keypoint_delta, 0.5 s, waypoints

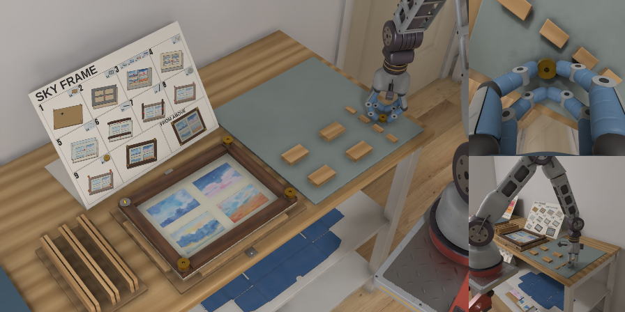R 408 1096 1235, 0 100 0, -97 0 24, 18, tips 19 -17 146, 18 18 146, -18 6 142, -18 -6 143. Base. Camera 1919, 0 72 70, 100 0 0

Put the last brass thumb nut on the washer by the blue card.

R493478496486500504514500496t500516494i500478491m500491496r500509495 B500500500
